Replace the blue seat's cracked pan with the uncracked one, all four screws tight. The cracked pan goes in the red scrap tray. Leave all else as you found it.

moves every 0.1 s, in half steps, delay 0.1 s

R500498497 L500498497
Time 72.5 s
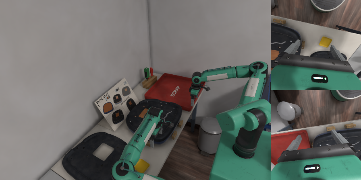C534 R595735536500600499448499415110e678654501 L510731445500600500448500414110e468685362

R500494497 L500494497
R501482496e497488503 L501482499e500486503
R503466497e497470503 L503466497e500468503
R503452497e497460503 L501452496e501456501
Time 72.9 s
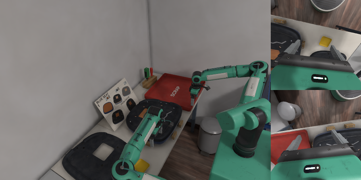C534 R595733536500600499448499415110e678653501 L510728445500600500448500414110e469684362

R500446497e499460501 L501448496e501456501
R500452497e497464503 L500452497e501460501
R501458499e499466504 L500460497e500464503
R501458499e499464504 L500460497e500462503
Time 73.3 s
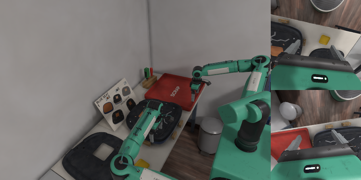C534 R595722536500600499448499415110e678644500 L510718445500600500448500414110e469674362

R500456497e499462504 L501456499e500460503
R501456496e497462503 L500456497e500460503
R501460496e497464503 L501460496e501462501
R500464497e497468506 L500464497e501464501
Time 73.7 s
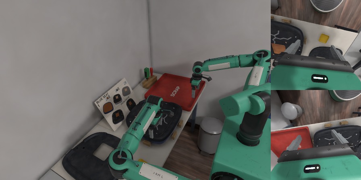C534 R595713536500600499448499415110e678635500 L510709445500600500448500414110e469666362

R500472497e496470507 L501474499e500470503
Re496482507
L501496496
hold
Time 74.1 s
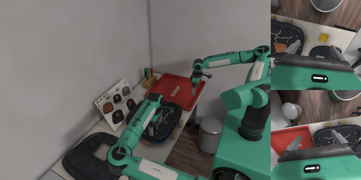C534 R595709536500600499448499415110e677628501 L510705445500600500448500414110e469659362

L500496497
hold
hold
R501496499
R501498504500500503500
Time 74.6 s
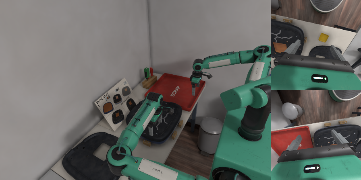C534 R595709536500600499448499415110e678628501 L510705445500600500448500414110e468659362

R499498513500500506500e506522508
R497500520500500508500e509534511
R496502527501500510500e507540513
R493504533500500511500e509546514
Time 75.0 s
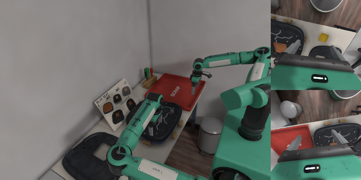C534 R594710540495600499448496415110e680634502 L510705445500600500448500414110e469659362

R489506540500500514500e504554518
R485510544500498517500e501562521
R480512545500496517500e500570523
R476514550500496517500e490576527
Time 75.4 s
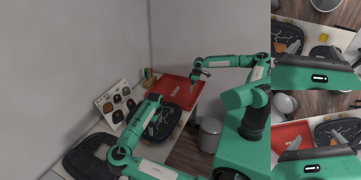C534 R592711548485599498449491414110e681642504 L510705445500600500448500414110e468659362

R468516552501496518500e483580528
R459520552501494518500e476584530
R449520551501490518500e463582534
R439520550503488517500
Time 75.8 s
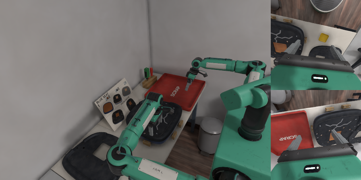C534 R584716562471596497456484412110e676662512 L510704445500600500448500414110e468659362

R428518547503488517500
R418512543504486516500e429564534
R407506537507484516500e415552534
R395494534510482516500e404540534
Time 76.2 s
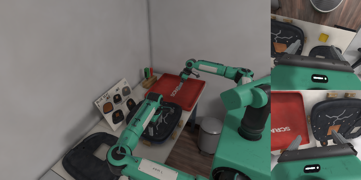C534 R567720572459591495467481407110e661676519 L510705445500600500448500414110e468659362

R390490529511480511500e397530530
R383480519514476508500e388518527
R378486497516462501500e380506521
R385504471517444494500e377496516
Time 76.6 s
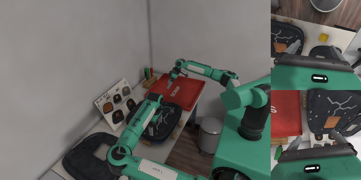C534 R542718578454588494486487402110e638680525 L510705445500600500448500414110e468659362

R394512454518434487500e376486509
R404510449520432483500e374480502
R414502451520434483500e377474496
R425494456518436482500e387466486
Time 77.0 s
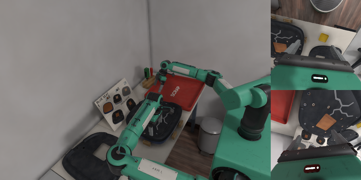C534 R522721571465593487528497404110e618678526 L510705445500600500448500414110e468659362

R436482465518442482500e395460480
R446472469517448483500e404460478
R455466475516454484500e415458475 Le501502501
R462462479516460487500e426462475
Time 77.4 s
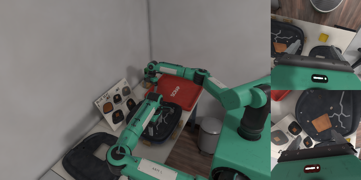C534 R506718563486598489570502429110e593667522 L510705445500600500448500414110e469659362

R469458483514464489500e432460475
R476460484511470489500e442464473
R482464487510476490500e448474476
R487470490508482491500e459480479
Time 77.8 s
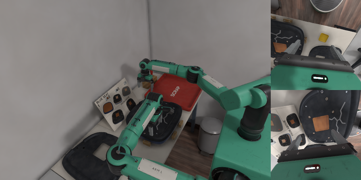C534 R499710560496600496586501449110e582659517 L510705445500600500448500414110e469659362

R490478493507488496500
R497486494504494499500
R501494496501498499500
hold
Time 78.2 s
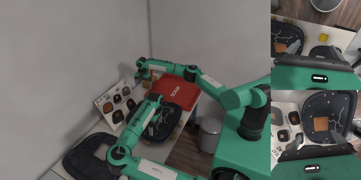C534 R497706559500600500590500456110e580657516 L510705445500600500448500414110e469659362

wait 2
R501496496
hold
R503496494
R504494493
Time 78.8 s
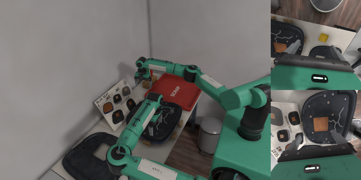C534 R497706560500600500590500456110e580657515 L510705445500600500448500414110e469659362

hold
hold
R501496496
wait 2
B502496500
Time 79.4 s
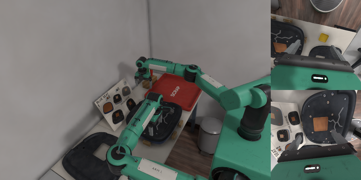C534 R498706559500600500590500456110e580657516 L510705445500600500448500414110e469659362

B506489500
B510482500
B514475499
B518467499
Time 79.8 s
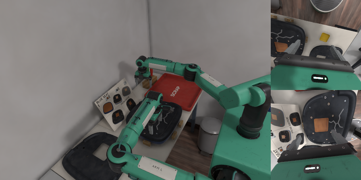C534 R498705563500600500590500456110e580657520 L510704449500600500448500414110e469659367

B521460499
B524455499
B527450498
B529446498
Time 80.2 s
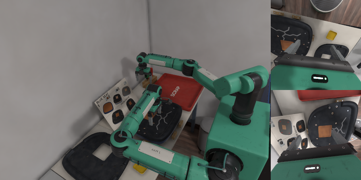C534 R499705583500600500590500456110e582657539 L511705468500600500448500415110e470659386

B531443498
B532440499
B533439499
B533438498
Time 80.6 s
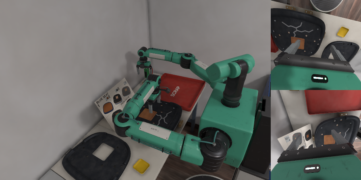C534 R502706615500600500589500455110e585657575 L514705501500600500448500415110e472659423

B533438498
B533440498
B532442498
B530445498
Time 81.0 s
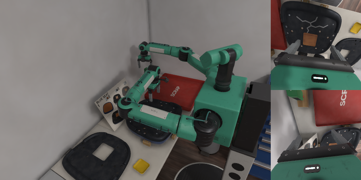C534 R506706646500600500589500455110e588657605 L516705531500600500447500415110e474659453

B527449499
B524454499
B522460499
B518466499
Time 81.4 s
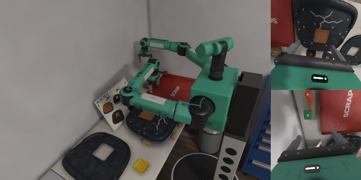C534 R508706671500600500589500454110e590656628 L519705556500600499447500415110e475659476

B515472499
B511480499
B507488499
B503495500
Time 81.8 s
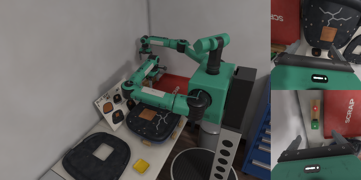C534 R509706683500600500589500454110e591656637 L519705568500600499446500416110e476659486

hold
hold
hold
hold
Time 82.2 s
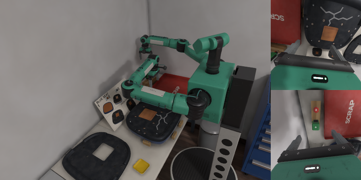C534 R509705683500600500589500454110e591656639 L519704569500600500446500416110e476659488

hold
hold
hold
R500522494500500500462 L482510479500500500478
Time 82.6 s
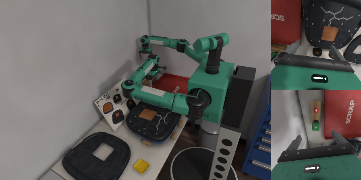C534 R509706684500600500589500454110e591657639 L519705569500600500446500416110e476659488

R499548496 L460522460
R496560496 L440532444
R494550494501500501500 L431538434
R499530493 L425542428
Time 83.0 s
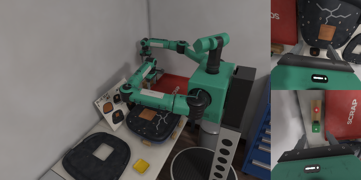C534 R509716684500600499589499454072e591662639 L510710561500600500446500416088e470664474

L428542428500502500500e476526411
R503498497 L428542428e480522412
L426540429e487522414
L423542429e491524415
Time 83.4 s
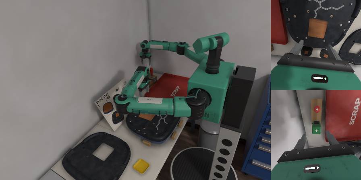C534 R509718683500600500589500454072e591663640 L494720545500600500446500416088e466669455

L425542428e496520417
L428544428
L426540429501502501500
L426540429
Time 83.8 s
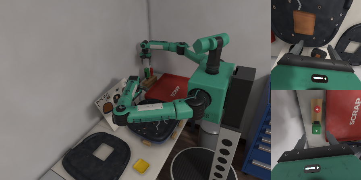C534 R508718683500600500589500454072e591663639 L477729530501600500445500416088e466673436

L425542428
L423542429e511514438
L426542429e511508449
L426542429e513510450
